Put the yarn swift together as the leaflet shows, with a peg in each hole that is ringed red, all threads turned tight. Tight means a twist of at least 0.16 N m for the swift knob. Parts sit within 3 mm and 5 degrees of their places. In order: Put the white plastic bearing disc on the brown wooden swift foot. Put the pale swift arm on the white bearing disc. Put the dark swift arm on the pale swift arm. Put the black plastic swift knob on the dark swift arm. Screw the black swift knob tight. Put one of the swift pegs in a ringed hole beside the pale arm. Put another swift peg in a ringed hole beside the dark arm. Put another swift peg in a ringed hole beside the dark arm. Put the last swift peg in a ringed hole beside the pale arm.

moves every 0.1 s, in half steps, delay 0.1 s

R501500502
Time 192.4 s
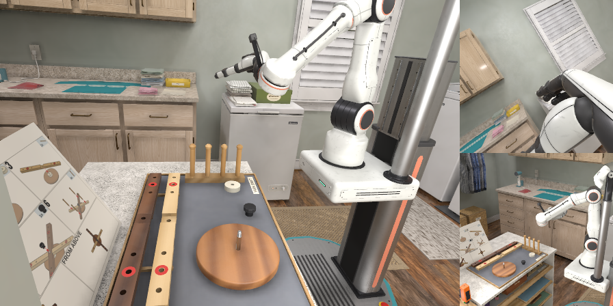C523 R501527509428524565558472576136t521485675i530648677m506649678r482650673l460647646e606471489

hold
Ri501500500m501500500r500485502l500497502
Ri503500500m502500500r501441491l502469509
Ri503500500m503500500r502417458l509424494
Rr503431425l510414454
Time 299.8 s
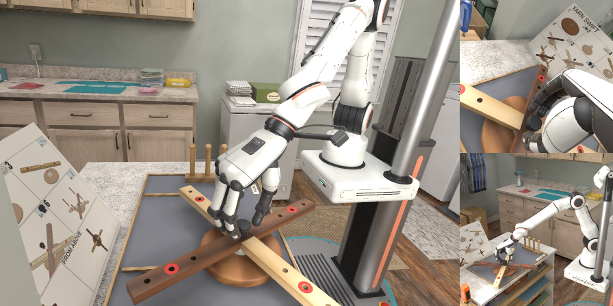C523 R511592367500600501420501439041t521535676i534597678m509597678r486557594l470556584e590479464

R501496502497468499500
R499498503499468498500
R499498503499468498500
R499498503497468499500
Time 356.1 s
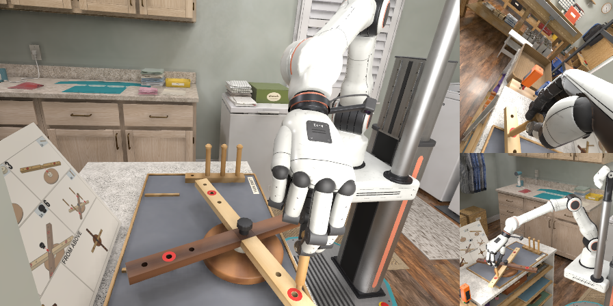C523 R532573335494599492496492400002t521555676i534576677m508580677r485561579l469560572e588482457

R499480506496500498500
R496486512491498494500
R492490517485498491500
R489492519482500490500
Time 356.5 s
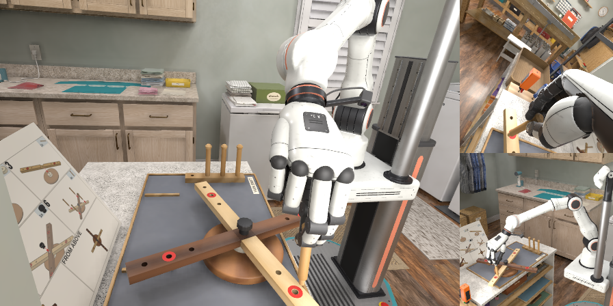C523 R531570337497599485496485401002t521555676i534576677m508580677r485561579l469560572e588481460

R489496519481502489500
R489496517482500490500
R492496513487500494500
R497496509492500495500
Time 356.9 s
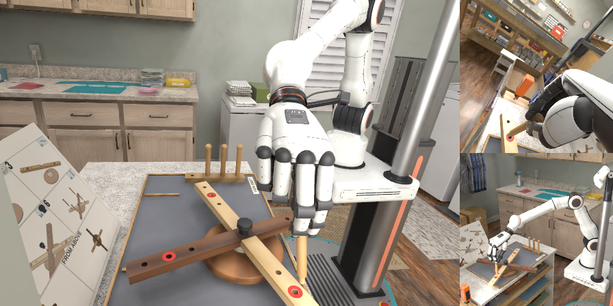C523 R529569339503596473494473404002t521555676i534576677m508580677r485561579l469560572e587480463

Rt504529488i495484493
R501498504499500498500
hold
R499498503
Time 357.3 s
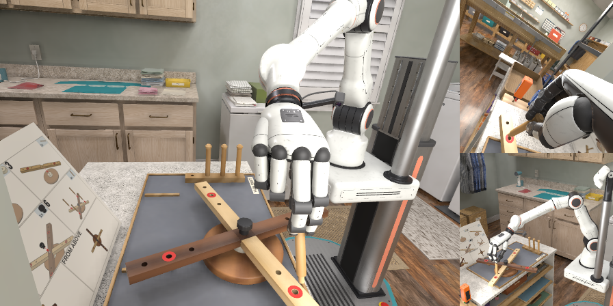C523 R529569340504596471494472404002t521555676i533576677m508580677r485561579l469560572e587480464

R501498502
R502502503498500501500
R505506504496500505500
R505510504493502507500
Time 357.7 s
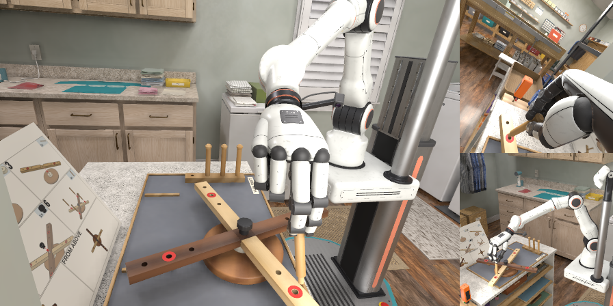C523 R529570340504596471494471405002t521555676i533576677m508580677r485561579l469560572e587480464

R505512504491502508500
R503510505493500507500
R502508506494500506500
R501506504
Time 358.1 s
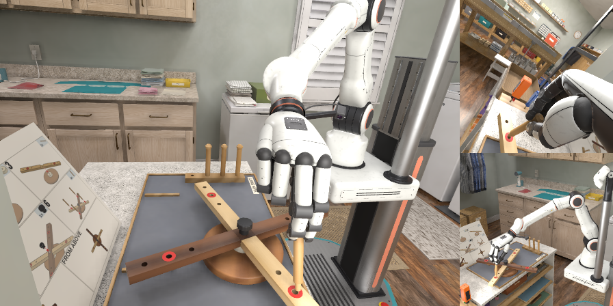C523 R529572340498594466495466406002t521555676i533576677m508580677r485561579l469560572e588479465

R501508504
R501504504
R499502506
R497500507
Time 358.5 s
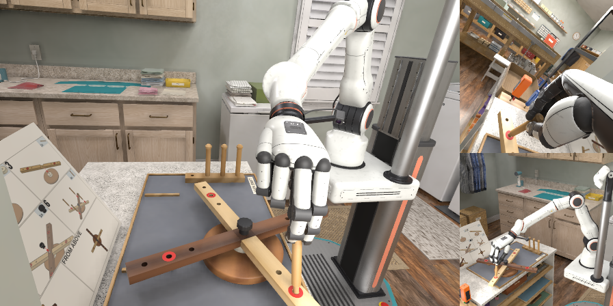C523 R529574340497594465495465406002t521555676i533576677m508580677r485561579l469560572e588479465

R499500506501500502500
R508498495510500505500
R516496480522500512500
R517494472524500515500
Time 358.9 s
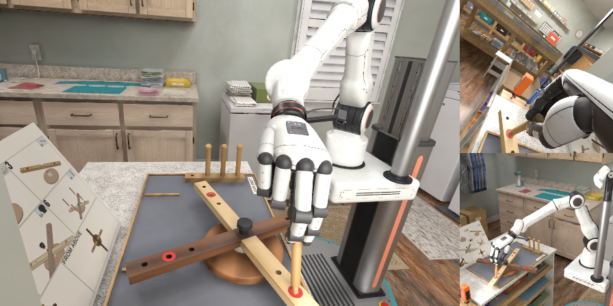C523 R530575339494596473497473404002t521555676i533576677m508580677r485561579l469560572e589479463

R517494472523502514500
R512496482515502509500
hold
hold
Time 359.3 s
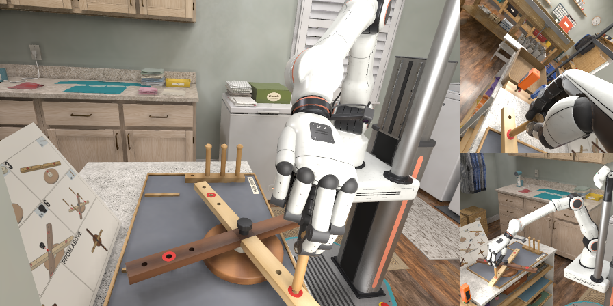C523 R532574335487598485498484401002t521555676i533576677m508580677r485561579l469560572e590480460

hold
hold
R501504502
R501510502
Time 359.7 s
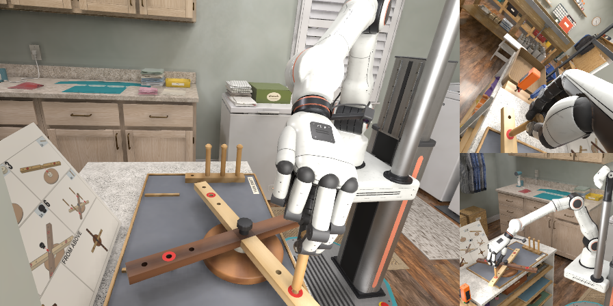C523 R532574335487598484498484401002t521555676i533576677m508580677r485561579l469560572e590480460

R501512502
R501508502
R502504503
hold
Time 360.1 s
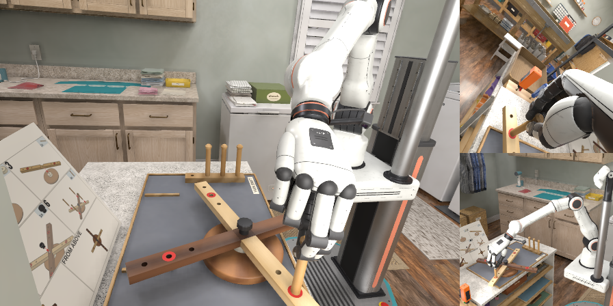C523 R532577335487598484498484401002t521555676i533576677m508580677r485561579l469560572e590481459

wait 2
R501498502t502515495i498492497m500492496
Rt500501500i500499500m500499500
Rt500499500i500501500m500501500
Rt500499500i500502500m500501500
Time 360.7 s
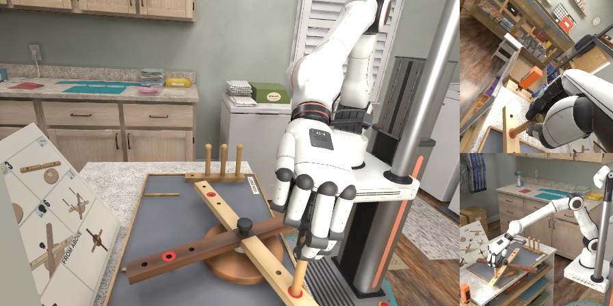C523 R532577335487598484498484401004t521554676i534577678m508581677r485561579l469560572e590481459

Rt500498499i499502499m500502499
Rt500498499i499502499m500502499
Rt500490500i500511500m500509500r500497504l501497503
Rt501483500i500515500m501517501r501496505l500498504
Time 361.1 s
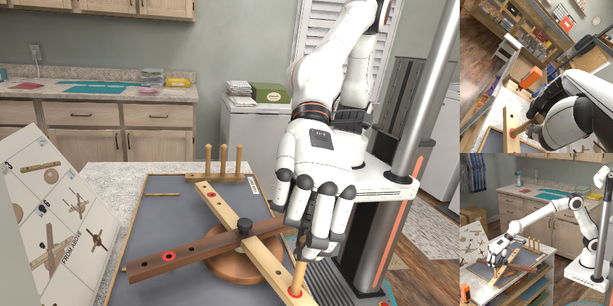C523 R532577335487598484498484401010t521551676i533580677m508585677r485561580l469560572e590481459

Rt501487501i500515501m501513501r500497510l501497508
Rt500494501i500507501m500504501l500500505
Rm500497500r500499505l501500503
Rt500501500m500497500r500500503l501500502
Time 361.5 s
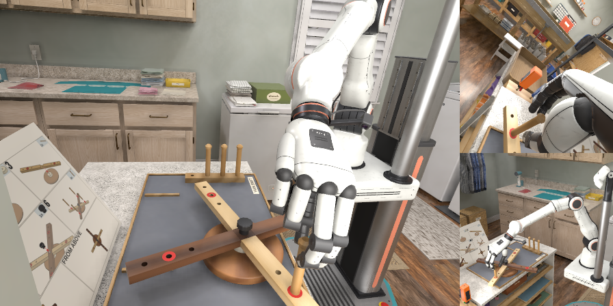C523 R532577335487598484498484401039t521536677i533596678m509598678r486557590l469557580e590481459

Rr500500503l501500502
Rl500500502
Rr500500502l500500502
hold
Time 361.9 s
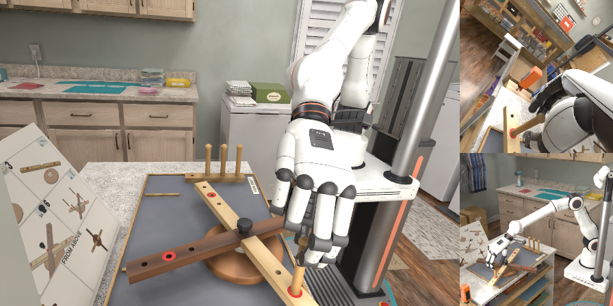C523 R532577335487598484498484401037t521538677i533596678m509596678r486557594l469556583e590481459

hold
Rl501499501
R501492502
R501480502
R499464506
R498450511
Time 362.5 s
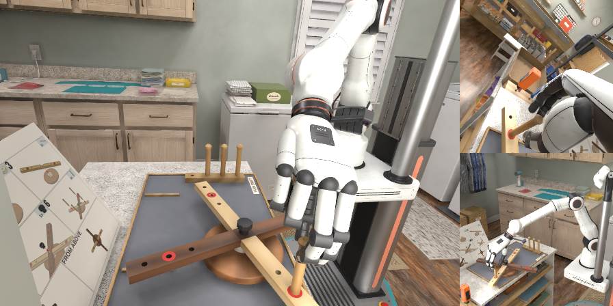C523 R532573335487598484498484401037t521538677i533596678m509596678r486557594l470556584e590480460

R490454533499500503500
R478478565502500503500
R466498587502500503500
R461506597502500503500
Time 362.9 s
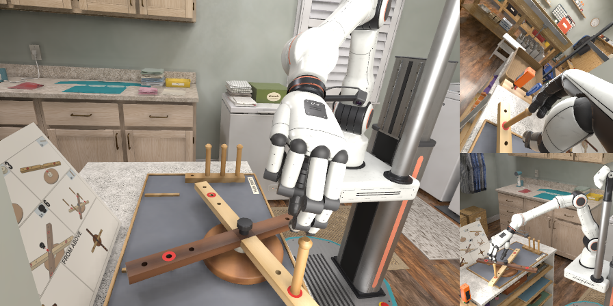C523 R527567347485598484498484401037t521538677i533596678m509596678r486557594l470556584e593476469

R460508600502500503500
R460508600502500503500
R463508596504500502500
R461508597505500504500
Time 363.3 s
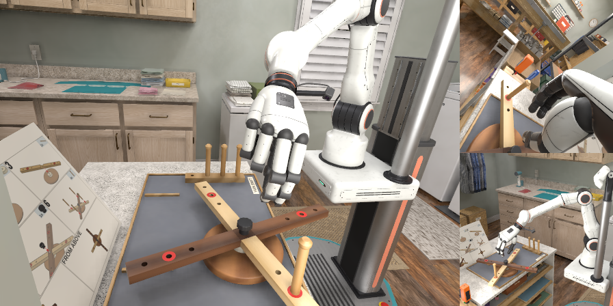C523 R519569368482597484499484401037t521538677i533596678m509596678r486557594l470556584e596474478

R460510600505502504500
R462508599
R462508599504500502500
R460508600505500504500
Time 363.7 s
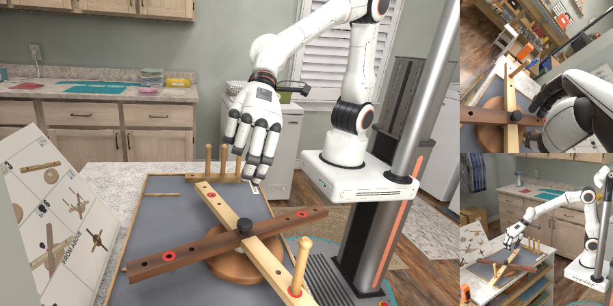C523 R510570389479597485499485401037t521538677i533596678m509596678r486557594l470556584e600472485

R460508600505500504500
R462510599505502504500
R460510600505502504500
R462508599505500504500
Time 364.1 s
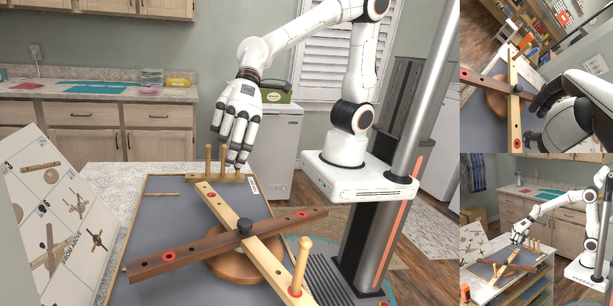C523 R502572411476596487498486401037t521538677i533596678m509596678r486557594l470556584e601472488

R461508597
R459508598504502502500
R459510598505502504500
R461508597
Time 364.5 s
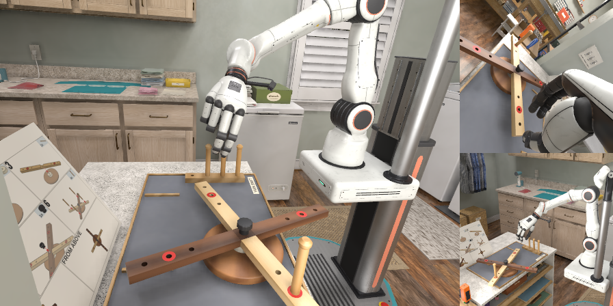C523 R494574430473596487499487401037t521538677i533596678m509596678r486557594l470556584e600472490

R463510593507500503500
R466516587507500503500
R475528564504502502500
R488544532
